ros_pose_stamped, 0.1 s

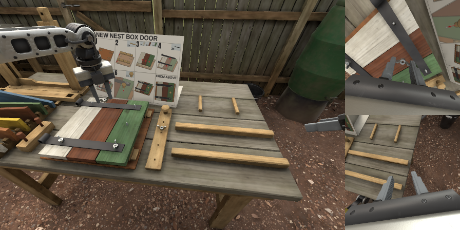R 459 -295 161, 53 31 -79, 50 -86 -1, 44. L 516 366 110, 0 0 -100, 73 -68 0, 34. Base. Head 12 42. Camera 122 18 434, 73 16 -67, 21 -98 0
right_pose: {position: {x: 0.4593, y: -0.2949, z: 0.1607}, orientation: {x: -0.913, y: -0.245, z: -0.315, w: 0.088}}
right_gripper: {position: 0.0444}
left_pose: {position: {x: 0.5156, y: 0.3655, z: 0.1102}, orientation: {x: -0.916, y: -0.400, z: 0.002, w: 0.001}}
left_gripper: {position: 0.0343}
base: {forward: 0.0000, left: 0.0000, turn_left: 0.000}
head: {pan: 0.211, tilt: 0.734}

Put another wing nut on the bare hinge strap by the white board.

right_pose: {position: {x: 0.4595, y: -0.2949, z: 0.1606}, orientation: {x: -0.913, y: -0.245, z: -0.315, w: 0.088}}
left_pose: {position: {x: 0.5236, y: 0.3949, z: 0.1102}, orientation: {x: -0.826, y: -0.564, z: 0.002, w: 0.000}}
left_gripper: {position: 0.0243}
base: {forward: 0.0001, left: 0.0000, turn_left: 0.000}
